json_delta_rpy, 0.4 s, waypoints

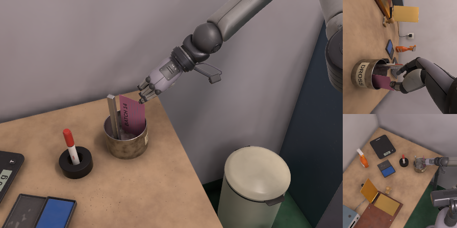R 303 -495 914, 37 -46 -81, 90 40 18, 12, tips 12 22 104, 13 56 105, 5 36 62, -8 34 55. Camera 615 81 1525, -39 -58 -72, -83 55 0

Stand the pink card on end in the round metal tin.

{"arm": {"position": {"x": -24.9, "y": 16.0, "z": 41.1}, "rotation": {"roll": 0.0, "pitch": 0.1, "yaw": 0.2}, "grip": 0.14, "thumb": {"thumb_x": 0.1, "thumb_y": -0.4, "thumb_z": 0.0}, "index": {"index_x": -0.1, "index_y": -0.1, "index_z": 0.0}, "middle": {"middle_x": 0.0, "middle_y": 0.1, "middle_z": -0.5}, "ring": {"ring_x": 0.0, "ring_y": -0.2, "ring_z": -0.8}}}
